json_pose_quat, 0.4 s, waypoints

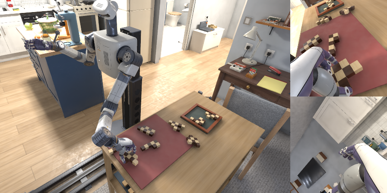R 434 -286 463, 45 88 15, 80 -47 37, 96, tips 15 -12 123, 21 106 124, 4 106 125, -13 107 122, -28 104 102. L 366 530 64, 0 29 -96, 100 -1 0, 41, tips 20 -8 125, 12 -84 125, 7 -44 66, -10 -41 58, -21 -40 53. Base. Camera 720 955 883, -59 -55 -60, -71 71 5
{"right": {"position": [0.434, -0.286, 0.463], "rotation": [0.263, -0.482, -0.440, -0.711], "gripper": 0.096, "thumb": [0.015, -0.012, 0.123], "index": [0.021, 0.106, 0.124], "middle": [0.004, 0.106, 0.125], "ring": [-0.013, 0.107, 0.122], "little": [-0.028, 0.104, 0.102]}, "left": {"position": [0.366, 0.530, 0.064], "rotation": [0.101, -0.703, -0.696, -0.104], "gripper": 0.041, "thumb": [0.020, -0.008, 0.125], "index": [0.012, -0.084, 0.125], "middle": [0.007, -0.044, 0.066], "ring": [-0.010, -0.041, 0.058], "little": [-0.021, -0.040, 0.053]}, "base": [0.000, 0.000, 0.000]}

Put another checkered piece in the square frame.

{"left": {"position": [0.267, 0.537, 0.079], "rotation": [0.103, -0.703, -0.697, -0.103], "gripper": 0.028, "thumb": [0.016, -0.016, 0.125], "index": [0.015, -0.076, 0.125], "middle": [0.007, -0.045, 0.062], "ring": [-0.010, -0.042, 0.056], "little": [-0.021, -0.041, 0.051]}}
